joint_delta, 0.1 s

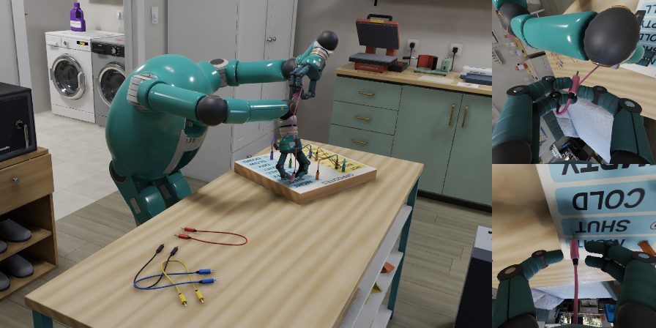R joints 110 40 -79 87 70 -90 4, 597 -75 71, 31 -21 -93, 38 92 -8, 29, tips 0 -23 130, 12 23 131, -12 23 131. L joints 116 41 -45 65 115 -84 -54, 573 -49 353, -7 -73 -67, 31 63 -71, 1, tips 0 12 130, 12 -10 132, -12 -3 129. Torso joints 396. Base. Camera 1202 -1532 705, -45 82 -35, 87 50 6

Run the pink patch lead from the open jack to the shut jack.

R500498500497500500499490t500505500i500495500m500495500 L500500500500500500500499t500494497i500508496m500501500 B500500500
